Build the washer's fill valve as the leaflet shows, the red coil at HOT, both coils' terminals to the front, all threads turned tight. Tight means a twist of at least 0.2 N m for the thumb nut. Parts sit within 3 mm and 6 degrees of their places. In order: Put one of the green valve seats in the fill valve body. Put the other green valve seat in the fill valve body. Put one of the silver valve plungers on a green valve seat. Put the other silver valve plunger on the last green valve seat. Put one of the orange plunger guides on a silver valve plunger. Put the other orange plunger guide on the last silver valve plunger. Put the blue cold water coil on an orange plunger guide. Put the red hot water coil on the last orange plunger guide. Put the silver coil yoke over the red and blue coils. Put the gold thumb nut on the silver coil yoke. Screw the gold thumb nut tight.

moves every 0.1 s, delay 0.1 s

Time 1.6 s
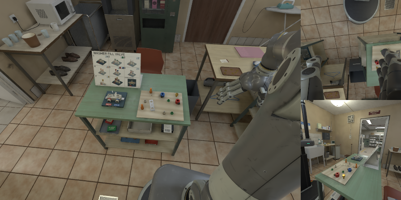C551 R608623352500600500403500525152t500408676i530590678m500590678r470590678e551523277

hold
B502500504
B507500513
B514500527
R499501502 B521501540
B526501551
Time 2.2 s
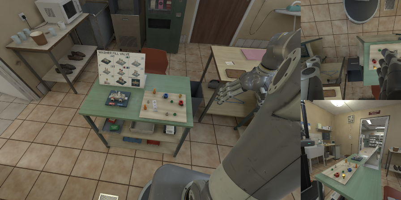C551 R608623352500600500403500525152t500408676i530590678m500590678r470590678e551523276

R499500502 B531502559
B535502567
R499500501 B537502571
B539503573
B539503574
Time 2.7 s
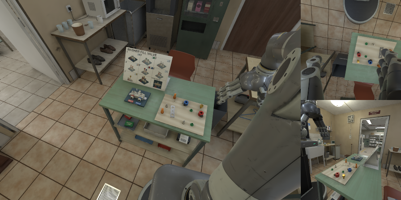C551 R607623352500600500403500525152t500408676i530590678m500590678r470590678e551523275

B537503570
B534502564
B530502556
B525501548
B519501536
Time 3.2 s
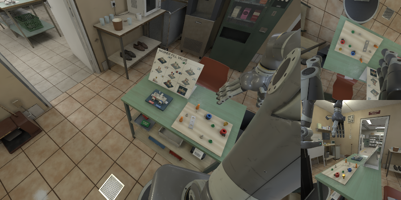C551 R607623352500600500403500525152t500408676i530590678m500590678r470590678e551523275

B513501525
R501500498 B506501512
R502500498
hold
hold
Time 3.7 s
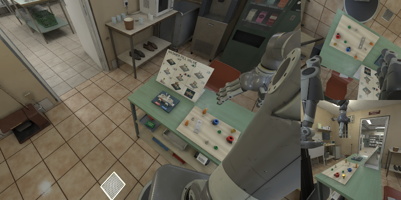C551 R608623352500600500403500525152t500408676i530590678m500590678r470590678e551523277

hold
hold
hold
B500500500
Ri500504498r500504498
Ri500515493r500515493
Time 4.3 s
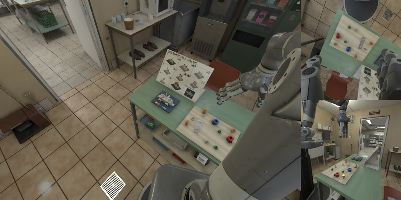C551 R608623352500600500403500525152t500408676i530590678m500590678r470590678e551523277

Ri500524487r500524487
Ri500528483r500528483
Ri500521485r500521485
hold
Ri500505495r500505495
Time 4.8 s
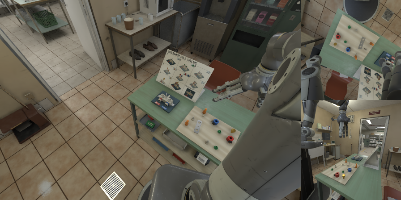C551 R608623352500600500403500525152t500407676i530619662m500590678r470619662e551523277

hold
Rt500503500m500498500
R500504497500499500500t500511500m500489500
R499509493500498500500t500512500m500488500
R499516491500498499500t500511499m500489499
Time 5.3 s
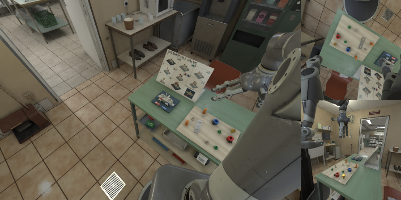C551 R608624351500600500403500524152t500411676i530624657m500586679r470624657e551523277

R499522490500497499500t500508499m500490499
R498527489500497499500t500507500m500489500
R499531489500497499500t500506500m500488500
R499532488500497499500t500507500m500488500
R498532488500497500500t500507500m500488500
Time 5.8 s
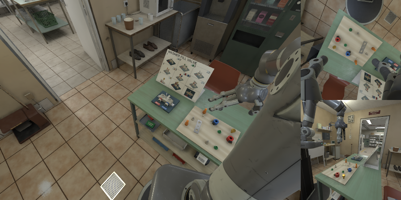C551 R607637346502600500402502519119t500425676i530624657m500568678r470624657e551523277

R498532488500497499500t500508500m500488500
R499533488500497499500t500508499m500488500
R498533488500497499500t500509499m500488497
R499533489500497499500t500509500m500488492
R499532489500497499500t500509500m500488487
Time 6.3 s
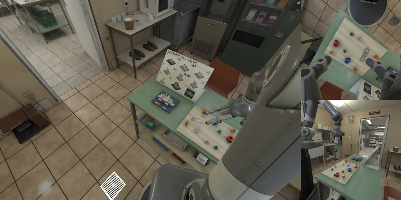C551 R607655339503600499401503514090t500436676i530624657m500549677r470624657e552525282

R499532489501496499500t500510500m500488485
R498533489501496499500t500510500m500490490
R499533488500497499500t500510498m500496495e505508519
R499533488500497500500t500512490m500497498e506510520
R499532489500497500500t500512486e510510518
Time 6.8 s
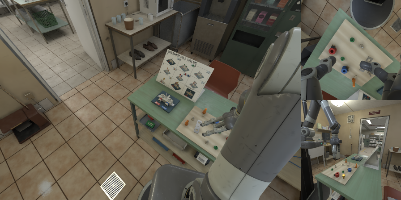C551 R606673333504600499400504507060t500449676i530624657m500532661r470624657e555529292

R499532489500497499500t500512485m500499500
R499533490501497499500t500509493m500498500
R498534490501498499500t500503502i500498502m500491497r500498502
R499533491501498499500t500496503i500501500m500499500r500501500
R499530492t500500497m500502501e526514510
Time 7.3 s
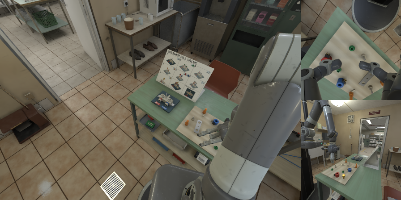C551 R605692327506600500400506502040t500465661i530624657m500529660r470624657e564535302

R499526494500498500500t500502495i500501500r500501500e526513507
R499519497t500504496e520511506
R500513499t500501499i500498501m500496498r500498501
R500506500t500502500i500501499m500501500r500500499
Rt500501500m500501500r500502498
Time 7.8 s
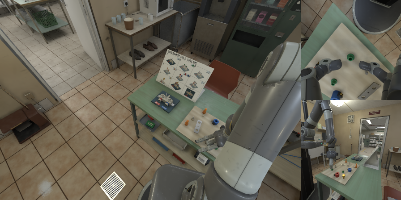C551 R605705325506600499400506499040t500466658i530623658m500530660r470623658e575542307

R500500500i500505496
Ri500503497
Rt500503500i500501499m500498500
R500502500t500506500m500495500r500503497
R500505500
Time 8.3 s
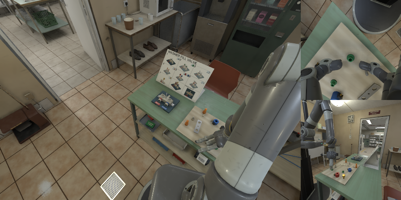C551 R605706325506600500400506499040t500467658i530625657m500530660r470622659e575543307

R500508501m500495500
R500510501t500503499m500495500
R500508500m500495500
R500505499t500503499m500495500
R500503500t500503500m500495500
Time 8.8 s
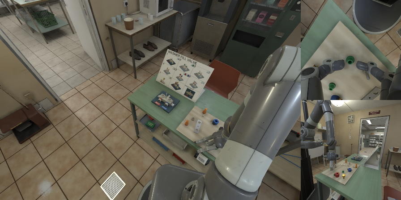C551 R605710325506600500400506499026t500473658i530625657m500522660r470621660e578546309

Rt500504500m500495500
Rt500504500m500495500
Rt500504500m500495500
Rt500504500m500495500
Rt500504500m500495500
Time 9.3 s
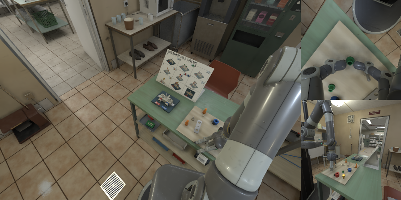C551 R605710325506600500400506499015t500477658i530625657m500515660r470621660e579546310

Rt500504500m500495500
Rt500505500m500495500
Rt500505500m500496500
Rt500501498i500499501m500497498r500503497
R500498500t500503497i500496503m500494496r500500499
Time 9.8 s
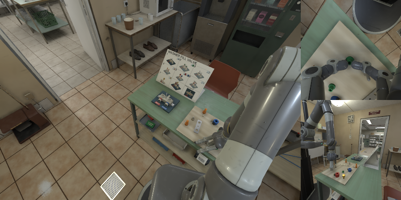C551 R605710325506600500400506499006t500481659i530625657m500511661r470621660e579546310

R500494500t500504496i500493506m500492494r500496503
R500489500i500493506r500493505
R500487499t500506497i500492506m500491496r500494504
R500488499i500492506m500492496r500496503
R500492500i500492506
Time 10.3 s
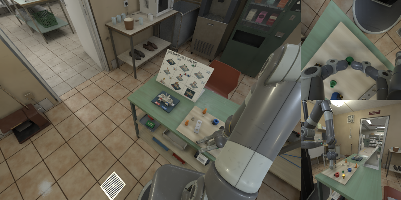C551 R605706325506600500400506499006t500481658i530617664m500510660r470609669e576543307

R500496501i500492505r500501499
Ri500492505
hold
Ri500493504
hold
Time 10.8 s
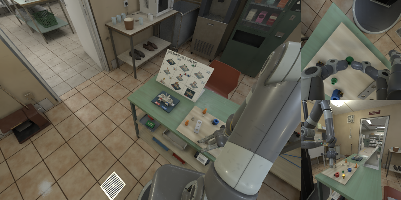C551 R605704325506600500400506499006t500481658i530605671m500510660r470604673e574542306

R498496502
R495492506
R489489514500499500500i500498501
R482487522500498500500
R476486531500498500500
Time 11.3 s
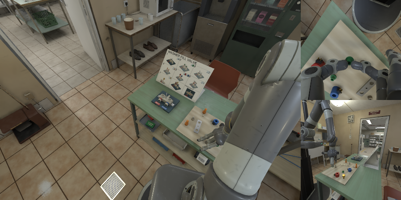C551 R602701328506600500400506499006t500481658i530600674m500510660r470603674e570540306

R471485536500498500500
R469485539500497500500
R469486540500497500500e468500507
R469487540500497500500
R468488541500497500500
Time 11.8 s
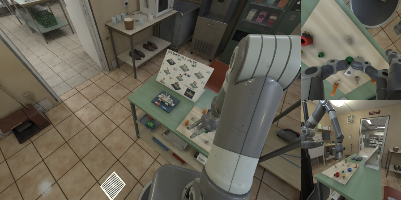C551 R587693348506600500400506494006t500481658i530599675m500510660r470603674e553538309

R468488541500497500500
R468488540500497501500
R468489540500498501500
R469490541500498500500
R468490541500497500500e481510511
